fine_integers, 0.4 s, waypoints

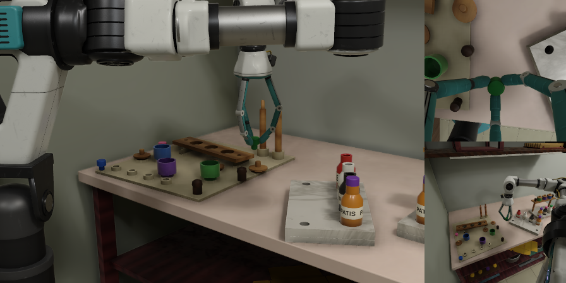R 367 -419 129, 0 -1 -100, -85 -52 0, 18, tips 0 -14 198, 14 8 199, -14 8 199. Base. Camera -902 -482 467, 96 12 -26, 12 -99 -3
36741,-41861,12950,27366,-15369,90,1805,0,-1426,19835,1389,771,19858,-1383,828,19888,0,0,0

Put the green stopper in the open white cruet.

28907,-56833,14832,24650,-19378,125,320,0,220,19261,-912,-511,18864,999,-574,18802,1,-1,0
